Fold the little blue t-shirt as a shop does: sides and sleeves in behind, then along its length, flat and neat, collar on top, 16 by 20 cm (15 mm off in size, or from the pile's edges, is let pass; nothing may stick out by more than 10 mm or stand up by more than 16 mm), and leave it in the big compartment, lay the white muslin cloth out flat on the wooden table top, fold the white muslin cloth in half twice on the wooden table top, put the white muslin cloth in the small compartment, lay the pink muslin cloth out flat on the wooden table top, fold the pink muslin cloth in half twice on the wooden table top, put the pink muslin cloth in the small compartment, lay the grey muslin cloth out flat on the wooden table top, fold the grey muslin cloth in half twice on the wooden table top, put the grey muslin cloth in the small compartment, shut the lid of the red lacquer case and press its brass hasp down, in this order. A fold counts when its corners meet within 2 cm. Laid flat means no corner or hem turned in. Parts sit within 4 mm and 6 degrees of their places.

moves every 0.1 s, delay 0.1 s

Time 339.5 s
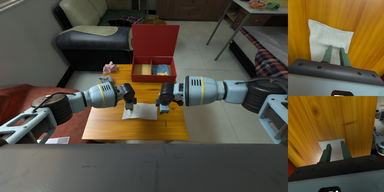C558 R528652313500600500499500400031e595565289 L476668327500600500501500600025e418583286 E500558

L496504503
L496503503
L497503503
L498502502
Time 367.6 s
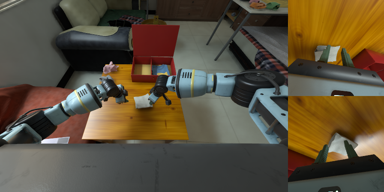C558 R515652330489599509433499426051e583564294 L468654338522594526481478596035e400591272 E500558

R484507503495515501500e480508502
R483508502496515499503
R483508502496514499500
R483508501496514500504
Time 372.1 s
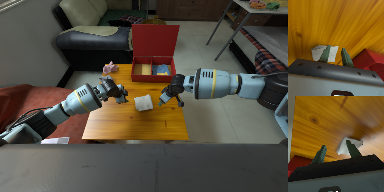C558 R533647327485598509429495430064e602558288 L468653339523594526481478596035e400591272 E500558

hold
R500500500
R500500501500499499500
R497501503500497499500
R492502507500494499495
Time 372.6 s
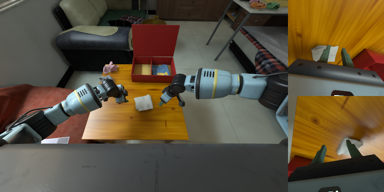C558 R533647327485599508430496429064e601558289 L468653339522594526481478596035e400591272 E500558

R487503511501489498500
R484504515501485498495
R483506516501483498500
R483506516501483497495
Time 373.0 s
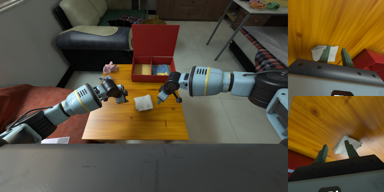C558 R528649332487599506444498417054e592560292 L468653339522594526481478596035e400591272 E500558

R483506516501482497500
R484507515501482497495e471503507
R484508514501482497500
R485507513501482497495
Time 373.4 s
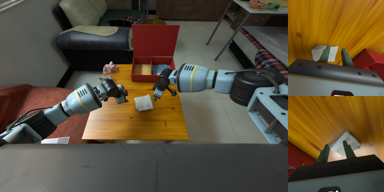C558 R520652339490599504468501405044e579562295 L468654339522594526481478596035e400591272 E500558

R487508511501482497500
R488508511502483497496
R488509509502482497500
R488509508501483497500
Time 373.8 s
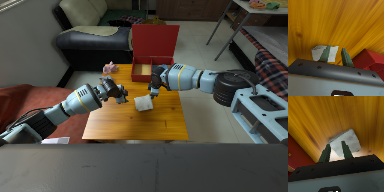C558 R515656344494600503495503400035e568566296 L468654339522594526481478596035e400591272 E500558

R489508508500487497500
R490509507500490498495
R491511506500492498500
R491512506500492498500
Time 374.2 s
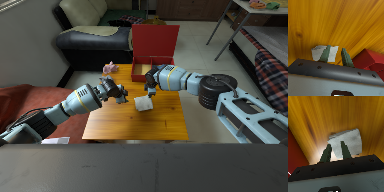C558 R510660347497600501515502401030e556571294 L468654339522594526481478596035e400591272 E500558

R492511505500492498500
R495510504500493498500
R498510502500495499500
R500510500500498500497
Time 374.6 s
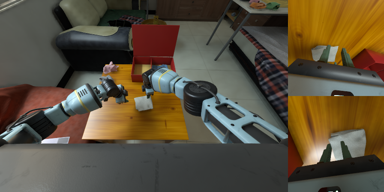C558 R507664349500600500526500403030e543575290 L468654339522594526481478596035e400591272 E500558

R501509501500500500497
R501507500
R501505500
R504504501e501502500
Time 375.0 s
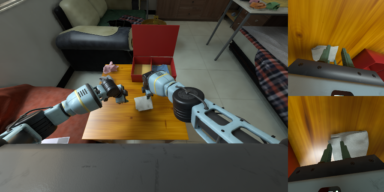C558 R508668349500600500526500404027e537577287 L468654339523594526481478596035e400591272 E500558

R504503500e508501503
R506502501e509500503
R504502500e506500502
R505503500e505501501
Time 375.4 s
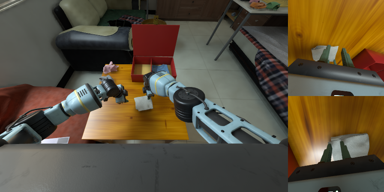C558 R510669349500600500526500404027e540577288 L468653339523594526481478596035e400591272 E500558

R504502500e503501500
R503503500
R502503500
R500504499
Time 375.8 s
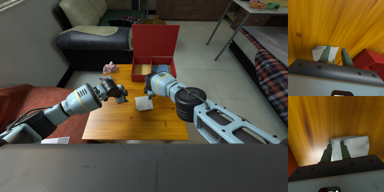C558 R511670349500600500526500404027e539578287 L468654339522594526481478596035e400591272 E500558

R501503499
hold
hold
hold
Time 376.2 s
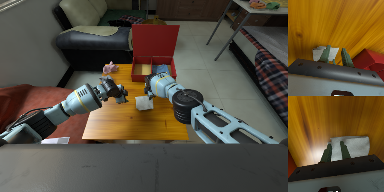C558 R512671349500600500526500404027e538579287 L468654339522594526481478596035e400591272 E500558

hold
R500498500e507498504
R499496501e512496506
R500492502e516494508
R500489500
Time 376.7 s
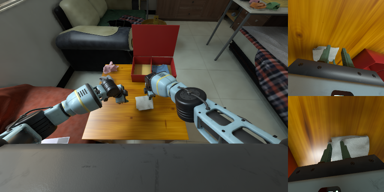C558 R511669349500600500526500404027e542577289 L468654338523594526481478596035e400591272 E500558

R501486500
R502485498
R508483496
R517482492
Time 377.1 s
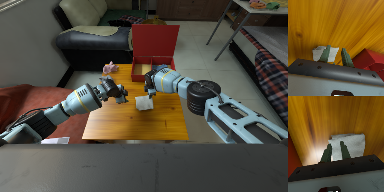C558 R513663348500600500526500404027e554572294 L468654339523594526481478596035e400591272 E500558

R526480487
R532479483e552476507
R534480481499499500500
R534481478499500499500
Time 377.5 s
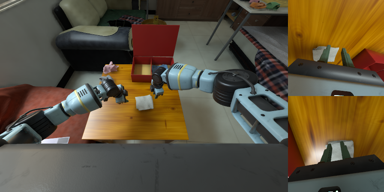C558 R525654342500600501527501404027e577562296 L468654339523594526481478596035e400591272 E500558

R532483476499504500500
R530484474499509500500
R529485470499511500500
R528486467499511500500
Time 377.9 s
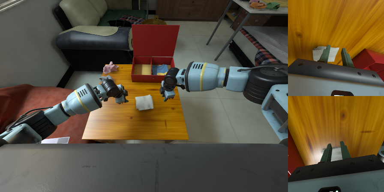C558 R539646330500600500516500401027e596555292 L468654339523594526481478596035e400591272 E500558

R526488465499510500500e536486484
R525490464499510499500e533487483
R519492471500508499500e524491486
R513495479500505500500
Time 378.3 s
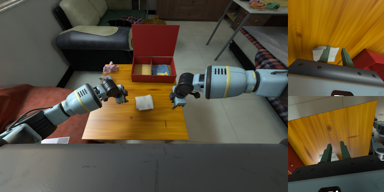C558 R549642315500600501501501400027e610550285 L468653339523594526481478596035e400591272 E500558

R506497490499503500500
R502500497499501500500
hold
hold
L506501501498500501500
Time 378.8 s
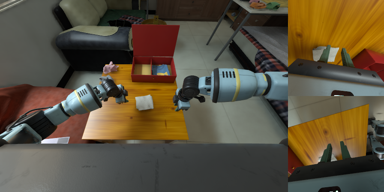C558 R551641313500600500499500400027e613549283 L468654339523594526481478596035e400591272 E500558

L512503501497500503500
L520505502495501505500
L525507502493501506500
L527508502493501507500
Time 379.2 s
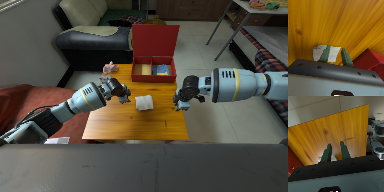C558 R551641313500600500499500400027e613550283 L475655339518596520483483597035e411591278 E500558

L526510502492501507500
L524510502492501507500
L522510501492501508500
L519510501493501507500
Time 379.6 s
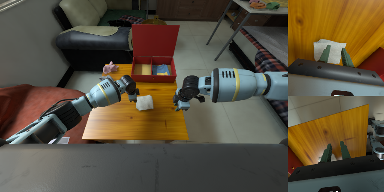C558 R551641313500600500499500400027e613550283 L486660340507599508486493599035e430590284 E500558

L516510501494501506500
L514511501496500504500
L513512500
L510513500
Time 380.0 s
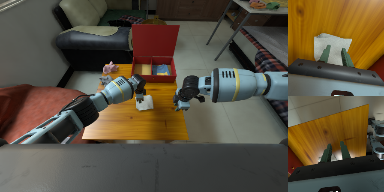C558 R551641313500600500499500400027e613550283 L493664340500600500487500599035e444588285 E500558

L507512500
L503510500
L501509500
L500507500
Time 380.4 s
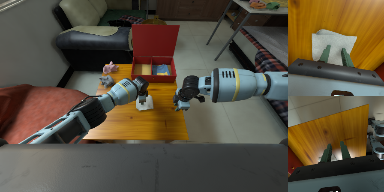C558 R551641313500600500499500400027e613550283 L495669340500600500487500599035e449588284 E500558

L500504500
L500502500
hold
hold
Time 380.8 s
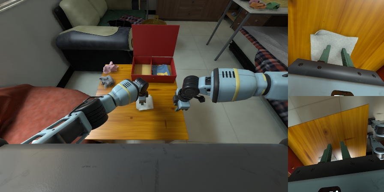C558 R551641313500600500499500400027e613550283 L495671340500600500487500599035e450588284 E500558

L495502498
L490502496
L483502493
L477502490e467506498
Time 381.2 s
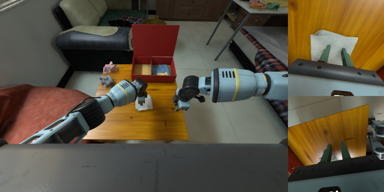C558 R551641313500600500499500400027e613550283 L492671339500600500487500599035e444590283 E500558

L474502488500501500500e464506497
L474502488e465506495
L473502488
L472502488
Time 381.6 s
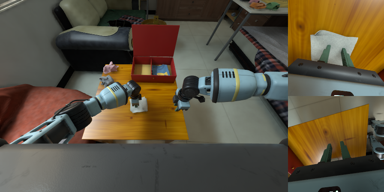C558 R551641313500600500499500400027e613550283 L481670334500600501488499599035e429592282 E500558

L473502488499500500500
L473502488
L473502489
L473502488
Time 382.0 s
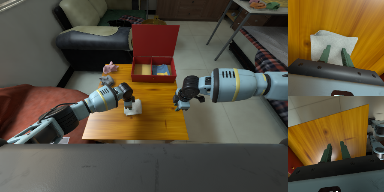C558 R551641313500600500499500400027e613550283 L470671329501600501488500599035e416594278 E500558

L473502488
L472502488499501501500
L473502488
L473502488
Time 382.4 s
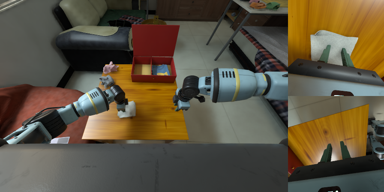C558 R551641313500600500499500400027e613550283 L459670325500600500489500599035e406593273 E500558

L473502488
L473502488
L473502488
L473502488
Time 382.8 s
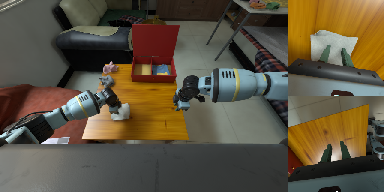C558 R551641313500600500499500400027e613550283 L448671320500600500489500599035e396592268 E500558

L473502488500501500500e477492488
L473502488
L472502488
L473502487499500500500
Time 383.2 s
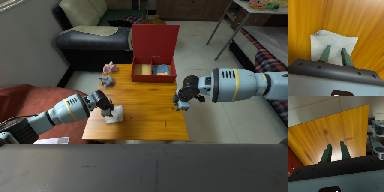C558 R551641313500600500499500400027e613549283 L436670315500600501490499599035e386589263 E500558

L473502487
L473502488
L473502488
L473502488
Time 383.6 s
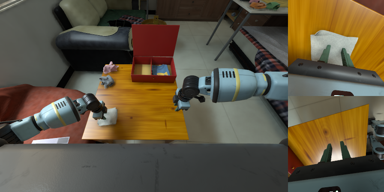C558 R551641313500600500499500400027e613549283 L425670311500600500490500599035e379585256 E500558

L475502488
L476502489499501500500
L481502491
L487502493
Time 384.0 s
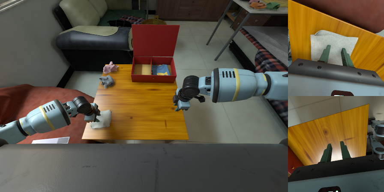C558 R551641313500600500499500400027e613549283 L416670307500600500491500600035e373582251 E500558

L493502496
hold
hold
L496502498
L492502497
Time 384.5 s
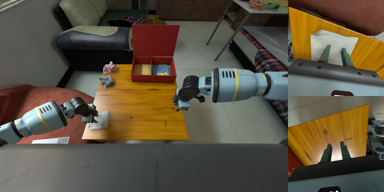C558 R551641313500600500499500400027e613549283 L414670306501600500491500600035e372581250 E500558

L489502496
L486502496
L483502495
L482502495
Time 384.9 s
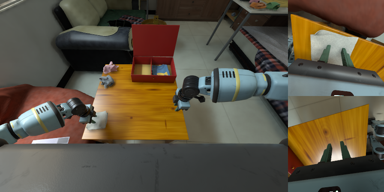C558 R551641313500600500499500400027e613549283 L409670305500600500491500600035e370579248 E500558

L483502495
L484502495
L488502496
L491502497
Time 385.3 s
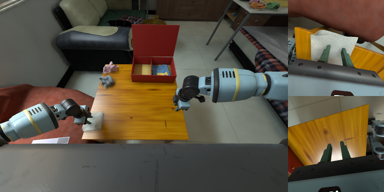C558 R551641313500600500499500400027e613549283 L403670303501600500491500600035e367577246 E500558

L494502498
hold
hold
hold
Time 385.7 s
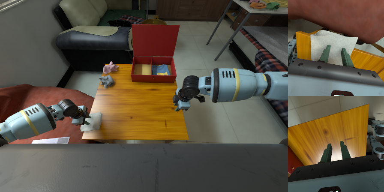C558 R551641313500600500499500400027e613549283 L401670303501600500491500600035e367577245 E500558

L499499499
L499496499
L499492499
L500489500500499500500
L499489500500495498500
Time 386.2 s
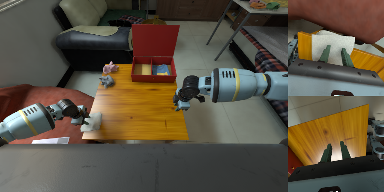C558 R551641313500600500499500400027e613549283 L401668302500600500490500600035e366575244 E500558

L498490500499491495503
L496492500499487493500
L494493500499485492500
L493493500499484491500e493489494
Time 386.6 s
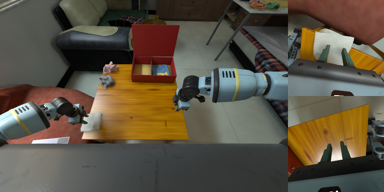C558 R551641313500600500499500400027e613549283 L400664302508600500475502597038e364572242 E500558

L492493500498484491503
L491494500498483491500
L491495500499483491500
L491496500499484492500
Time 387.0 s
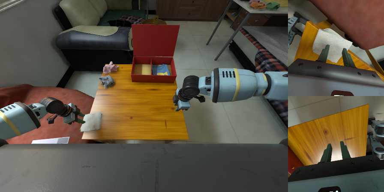C558 R551641313500600500499500400027e613549283 L396661302522598501452509587041e361568238 E500558

L491497500499484492504
L493498500498484491500
L493499500497485491500
L493500500495487490500
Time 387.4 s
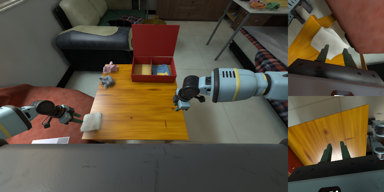C558 R551641313500600500499500400027e613549283 L392659303533594506434519573045e360566236 E500558

L494501500493488489500
L495501500492488489500
L494501500492488490500
L494501500493488490500
